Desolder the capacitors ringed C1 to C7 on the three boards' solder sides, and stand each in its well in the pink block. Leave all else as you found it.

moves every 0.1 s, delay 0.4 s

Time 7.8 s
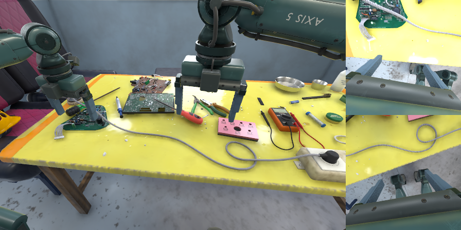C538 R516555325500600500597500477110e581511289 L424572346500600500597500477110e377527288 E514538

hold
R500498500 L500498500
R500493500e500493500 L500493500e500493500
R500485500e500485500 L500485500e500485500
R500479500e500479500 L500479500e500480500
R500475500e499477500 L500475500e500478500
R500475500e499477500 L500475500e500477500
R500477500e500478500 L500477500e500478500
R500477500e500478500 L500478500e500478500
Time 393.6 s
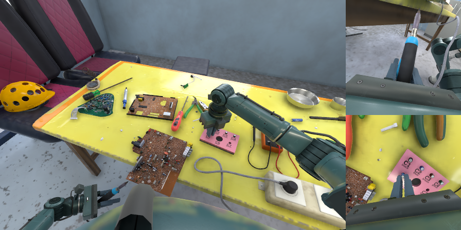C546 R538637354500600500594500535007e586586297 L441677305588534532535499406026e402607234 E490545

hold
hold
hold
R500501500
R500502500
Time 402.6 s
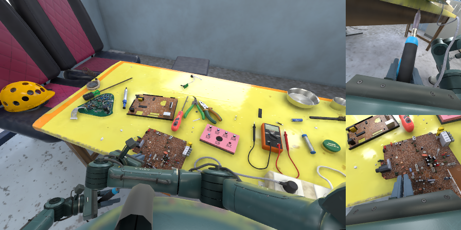C546 R466638328531570564590499457004e524600286 L441677305588534533535499406026e402607234 E490545

Re501488517
R500499500e500480525
R500499499e499477527
Re496474525
Re494472523
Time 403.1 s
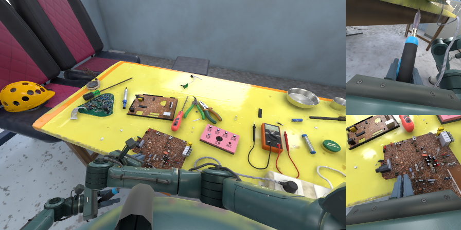C546 R466638328531570564590499457004e524599286 L441677305588534533535499406026e402607234 E490545

R499499500e492471520
Re490470517
Re488468515
Re487467512
R500499499e485467509
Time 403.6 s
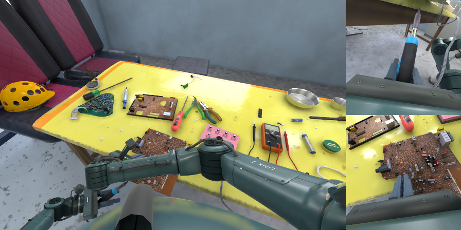C546 R467638328531570564591499458004e522583302 L441678305588534533535499406026e402607233 E490545

Re483466506
R500498499e488476503
R500496500e494489501
R500492500
R500488500
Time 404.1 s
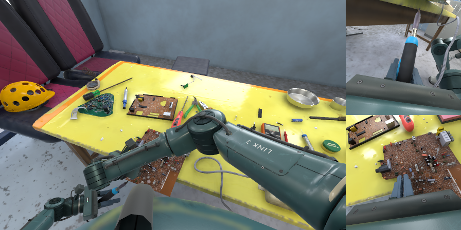C546 R467638328531570564591499458004e517570307 L441678305588534533535499406026e402607234 E490545

R500483499
R500479500
R500474500
R501471500
R507472502500501499500e507482508 L498498500500501502500
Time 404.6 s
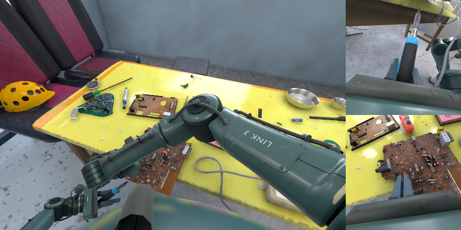C546 R467635328531570564591499458004e515561309 L441678305588534533535499406026e402607234 E490545

R517476504500502499500e515482511 L496495499499501505500
R531483507500503499500e525487514 L492489498498503509500
R541490510501504500500e534485516 L490484497497504513500
R548494512501505500500e538484515 L488479497496505516500
R552495513500505499500e543486513 L488476496496505518500
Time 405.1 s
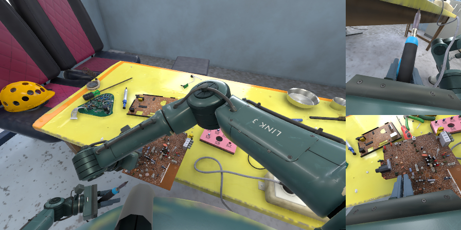C546 R469621328531570564590499457004e519552314 L441677305588535532535499406026e400606232 E490545

R553495513500505499500e545490510 L487474497496505518500
R552496512500505499500e545489507 L488474497496505518500
R552496513500505499500e546488504 L489473499496505518500
R552496513500505499500e545488501 L490472499496505518500
R553495513501505499500 L494472500495504517500
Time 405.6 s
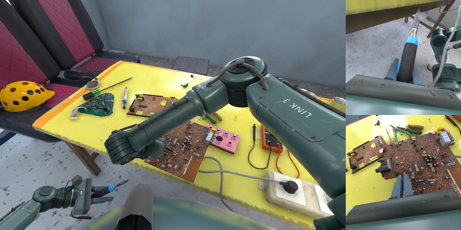C545 R495619337536571561587499450004e544548324 L438669306577560523528501404026e386596230 E490545

R552495512501505499500 L500473500495501515500
R552495512500505499500 L509473501495495512500
R553495513500505499500 L519474501495489510500
R552495513500505499500 L528475501495486507500
R552496512500505499500 L532476501495484505500
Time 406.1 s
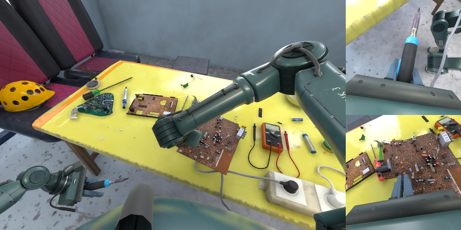C545 R524616344540571558582500443004e570542323 L434654306555583512521500402026e376584233 E490545

R552495512501505499500e541493478 L534476502495483505500
R553495512501505499500e540495475 L536476502495482505500
R552495513500505499500e541502471 L537475503495482505500
R552496513500505499500e535503471 L538476503495482505500
R552495513501505499500 L540476504495482505500
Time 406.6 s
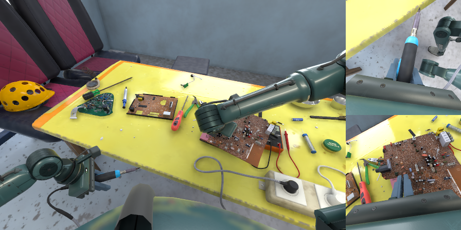C545 R549614350545571554577500437004e591539316 L445642306540591514540496408026e378585238 E490545

R552494512501505499500e528504470 L541475505496482505500
R550495511500505499500e523506472 L542475506495482505500
R547496511500504499500e518503476 L543475507495482505500e547499549
R536495509501503499500 L544475508495482505500e543482553
R524497505500503499500 L544475509496482505500e541471552
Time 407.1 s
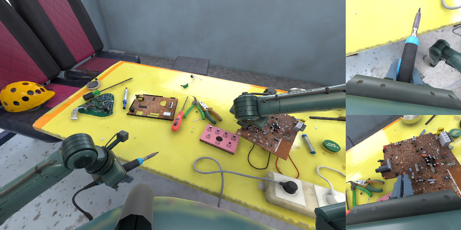C546 R575611354549571550571500430004e609537298 L463627305525595516568494427026e390593253 E490545

R512498503 L544476510496483504500e541465547
L543477510496483503500e540461541
L533483508496487503500e531466529
L521489506498491502500e520475518
L511494503e510486509
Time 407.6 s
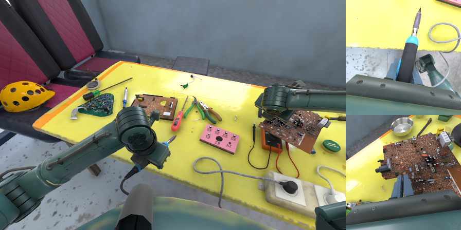C546 R597609359553571546566499425004e618538287 L489612310509599512590498457026e420584285 E490545

L504497501
L501499500500500499500
hold
hold
hold
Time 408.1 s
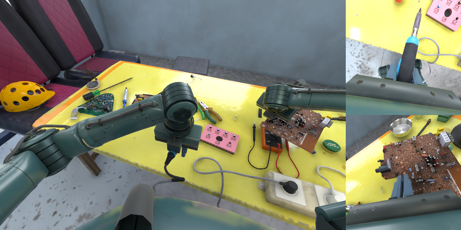C546 R598609359553571546566499425004e618538287 L501605313502600509596501473027e430573294 E490545

hold
L499500500500499500500
hold
hold
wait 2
B501501500
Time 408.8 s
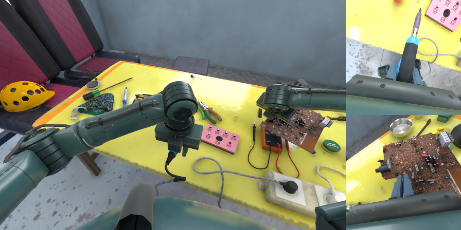C546 R598609359553571546566499425004e618538287 L501605313502600508597500474027e429573294 E490545

B503503501
B505507502
B508510503
L500499500 B510513504
B512516505
B515519506
B517522507
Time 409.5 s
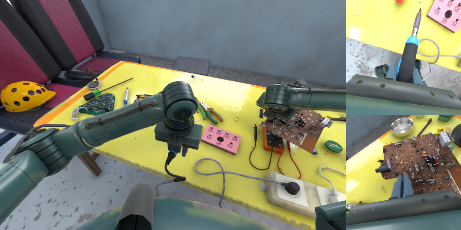C544 R599605362553571546566499425004e618535289 L503602315502600508597500474027e430570296 E490545

B519525508
B520527508
B522529509
B524531510
B526533510
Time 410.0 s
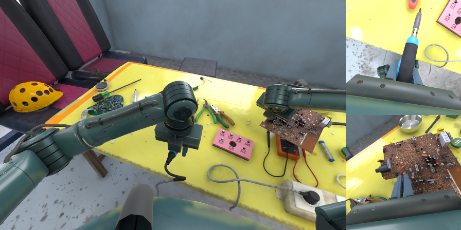C545 R597607367553571546566499425004e615537295 L501604320502600508597500474027e427572301 E490545

B527534510
B528536511
B529538512
B529539512
B530540512
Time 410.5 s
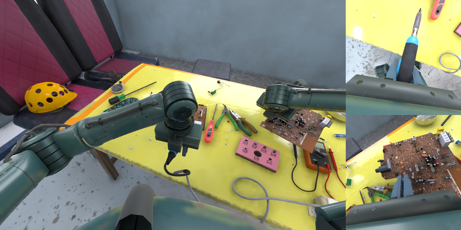C545 R600607363553571546565499424004e620536290 L504603317503600508596500473027e432571298 E490545

B531540512
B531540512
B530539512
B530539513
B530539512
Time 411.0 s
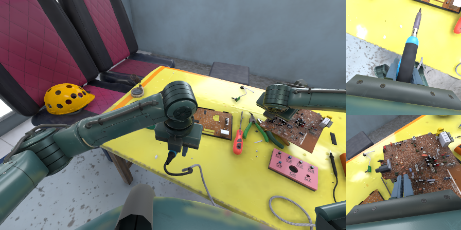C545 R595607363552571547567499426004e613537292 L500603315502600508597500475027e425571296 E490545

B529538512
B528537511
B527535511
B526534510
B525532510
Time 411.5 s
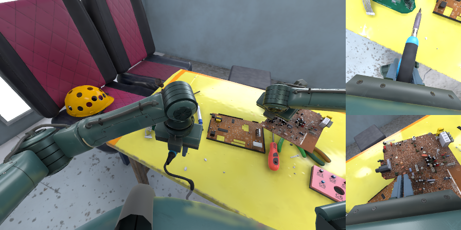C545 R595610360552571547567499426004e614539289 L500606311502600509597500476027e426574292 E490545

B524530510
B521528509
B519525508
B518523507
B516520506
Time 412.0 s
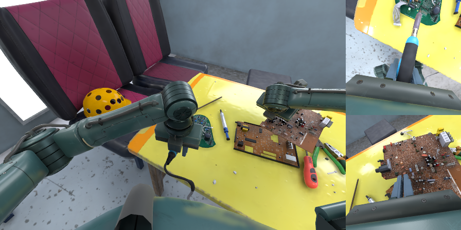C545 R596607363553571547567499426004e615536292 L500603316503600509597500475027e427571296 E490545

B513517505
B511514504
B509511503
B506508503
B504505502
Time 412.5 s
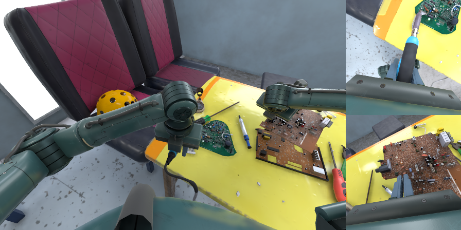C545 R602609364553571546566499425004e622538291 L506605317503600509597500474027e433573298 E490545

hold
hold
hold
hold
hold
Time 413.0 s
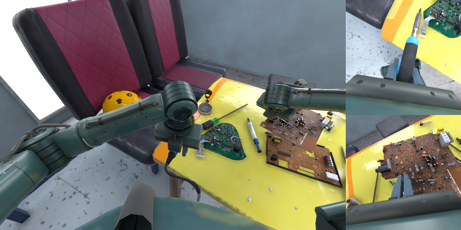C545 R597608362553571546566499425004e617538290 L501605317503600509596500474027e429572298 E490545

hold
E497500
E479499
E448498
E417497
E398497
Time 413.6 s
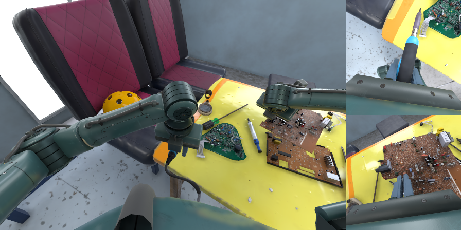C545 R597608362553571546566499425004e617538289 L501605317502600509596500474027e429572298 E490545

E401497
E423498
hold
hold
hold
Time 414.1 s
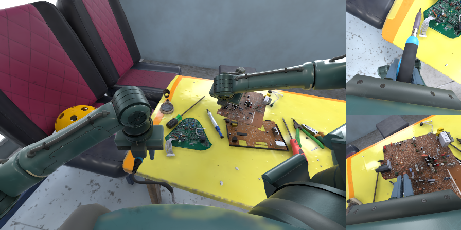C545 R562610382538571559585499447004e602540318 L483607310500600509600500502027e419575272 E467544

hold
hold
hold
hold
R500501506
R501503514
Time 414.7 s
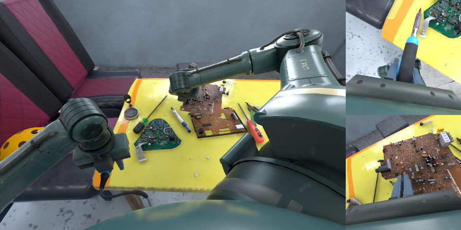C544 R517607394521571567596499471004e573536343 L460603305498600509596500529027e409571250 E458544

R501506526
R501508536
R501510543501499499500
R502511546
R502511547
R502512547e471506509
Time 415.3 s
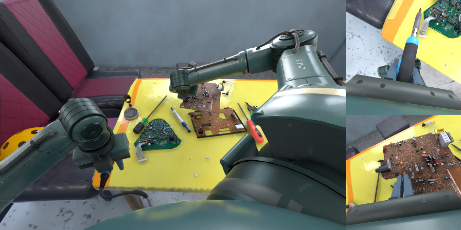C544 R517609405521571567596499471004e569537345 L460603305498600509596500529027e409571250 E458544

R502517544e469509507
R501521539502499499500e467515506
R501528531
R500531523
R501529514
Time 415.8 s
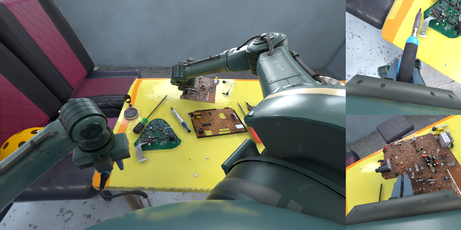C544 R519616428521571567596499472004e559540348 L460603305497600509596500529027e409571250 E458544

R500523507
R500514503
R500507501
hold
R500500500
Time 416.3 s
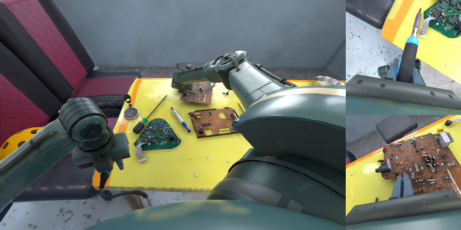C544 R520635441521571568596499472004e542556349 L460606304498600509596500528027e409574251 E458544

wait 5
R501499501
hold
R500499500500500500500
hold
hold
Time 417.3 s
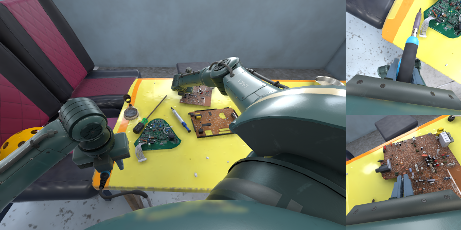C544 R520637441521571568596499472004e540558348 L460606305498600509596500528027e409574251 E458544

R500500500
R500501500
R500503500
R500503500
R500503500
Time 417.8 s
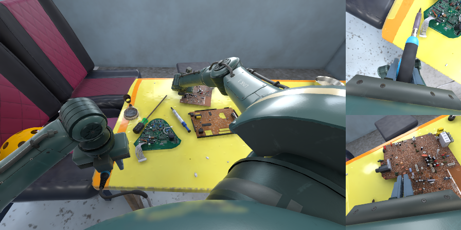C544 R519634442520571568596499473004e539555349 L460603305498600509596500529027e409571250 E458544

R500504500
R500504500
R500504499
R500499500500500500500
hold
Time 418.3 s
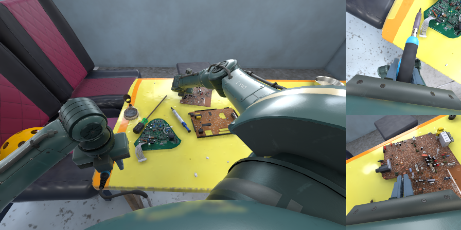C544 R519636442521570568596498473004e538557348 L460603305498600509596500529027e409571250 E458544

hold
hold
hold
hold
R500500500500500501510
R500500500500500501508
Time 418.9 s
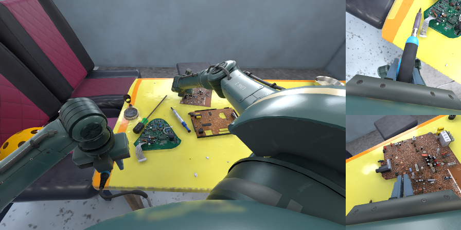C544 R519636442521570568596498473004e538557348 L460603305498600509596500529027e409571250 E458544

hold
hold
hold
R500495499
R500489499
R500480500
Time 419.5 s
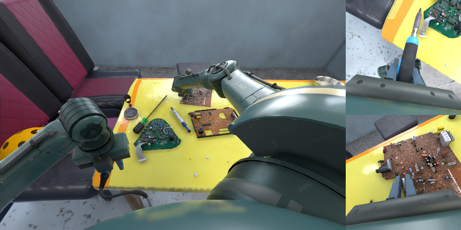C544 R519636442520571568596499472012e538557348 L460603305498600509596500529027e409571251 E458544

R500475498499499500528
R497477491497496499500
R495483482495493498500
R492491472492489498500
R491497465490486497500e526482497
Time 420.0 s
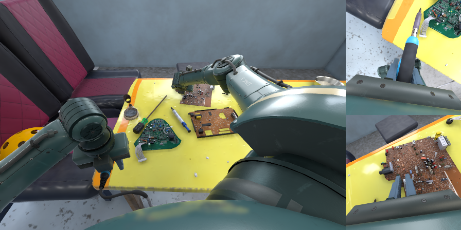C544 R519630441520571568596499473012e541554349 L460603305498600509596500529027e409571250 E458544

R490501462490485496500
R489502461489484496500
R489502460489484497500
R490501460489484497500
R490502460489484496500
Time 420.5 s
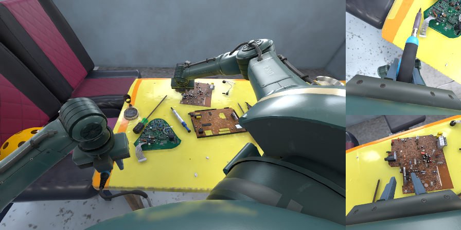C544 R515624426510579560599492494040e556542349 L460603305498600509596500529027e409571251 E458544

R490502460489484496500
R490502460489485497500
R490501460489485497500e506494498 Le500500500
R490501460489484496500
R491501460489485496500
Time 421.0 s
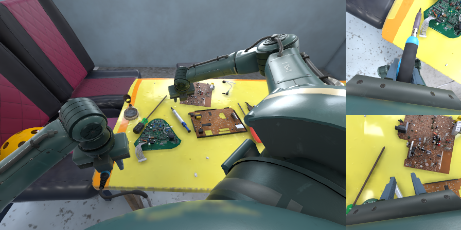C544 R510625406501589546597487523040e564540347 L460603305498600509596500529027e409571251 E458544

R491501460489485496500
R491501460489484497500
R491501460489484497500
R492501460489485496500
R491500461489486496500e492497503
